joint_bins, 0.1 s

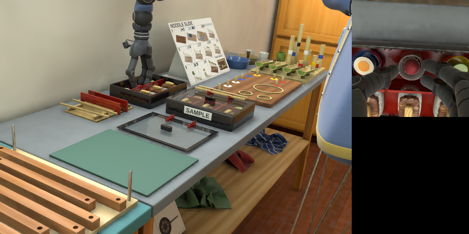R joints 106 40 -127 81 -66 16 -128, 881 -414 51, 0 0 -100, -21 -98 0, 39, tips 0 -32 177, 15 30 178, -15 30 178. Torso joints 658. Camera 197 1080 520, 30 -89 -35, -93 -35 8

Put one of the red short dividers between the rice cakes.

130 128 129 129 125 129 128 56 128 132 128 128 124 128 128 125 128 128
